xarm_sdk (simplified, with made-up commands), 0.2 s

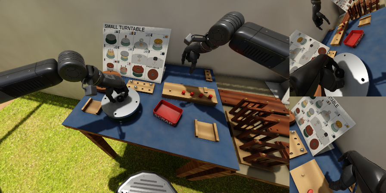R 641 -153 152, 0 0 -100, 96 29 0, 48, tips 15 4 125, 15 89 125, 7 44 74, -10 40 66, -22 39 59. L 457 160 90, 0 1 -100, -61 80 1, 25, tips 15 -19 125, 15 -74 126, 6 -44 72, -10 -40 63, -22 -39 57. Base. Head 6 40. Camera 157 9 464, 65 7 -76, 10 -100 -2
right.set_servo_cartesian([641.1, -152.9, 151.5, -180.0, 0.1, 107.0])
right.set_gripper_position(422)
right.move_thumb(14.9, 3.9, 124.7)
right.move_index(15.2, 89.2, 125.3)
right.move_middle(6.6, 43.8, 74.5)
right.move_ring(-9.9, 40.5, 65.9)
right.move_little(-21.5, 39.4, 59.4)
left.set_servo_cartesian([456.5, 160.2, 90.5, 179.3, 0.2, -142.7])
left.set_gripper_position(221)
left.move_thumb(15.1, -19.3, 124.6)
left.move_index(15.1, -74.5, 125.6)
left.move_middle(6.2, -43.9, 71.9)
left.move_ring(-10.0, -40.2, 62.9)
left.move_little(-21.6, -39.4, 56.8)
base.move(0.0, 0.0, 0.0)
head.move(5.7, 40.2)

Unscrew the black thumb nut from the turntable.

right.set_servo_cartesian([641.0, -153.1, 151.4, -180.0, 0.0, 107.0])
right.move_thumb(15.2, 4.5, 124.6)
right.move_index(15.3, 89.1, 125.2)
right.move_middle(6.6, 43.8, 74.6)
right.move_ring(-9.9, 40.5, 66.0)
right.move_little(-21.3, 39.4, 59.1)
left.set_servo_cartesian([457.8, 159.1, 90.4, 179.9, 0.0, -168.4])
left.move_thumb(15.0, -19.1, 124.6)
left.move_index(15.1, -74.2, 125.7)
left.move_middle(5.7, -43.9, 73.3)
left.move_ring(-10.0, -40.7, 64.7)
left.move_little(-21.2, -38.9, 59.6)
base.move(-0.1, 0.1, 0.0)
